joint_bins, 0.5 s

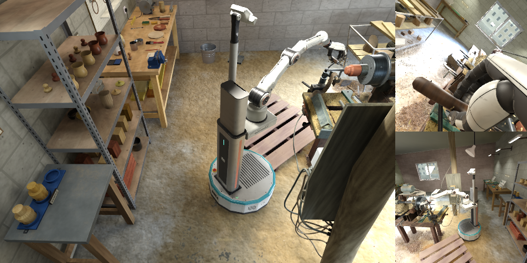R joints -10 53 44 -60 54 41, 953 35 272, 22 -20 -95, 86 -41 29, 26, tips 21 38 177, 30 86 178, 6 85 178, -18 81 172, -39 83 155. Torso joints 574. Base. Camera -965 -942 1387, 33 61 -72, 85 -53 -5

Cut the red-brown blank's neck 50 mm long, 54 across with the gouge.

128 128 128 128 128 128 20 128 128 128 128 128 128 128 128 128 128 128 128 128 128 128 128 128 128 128
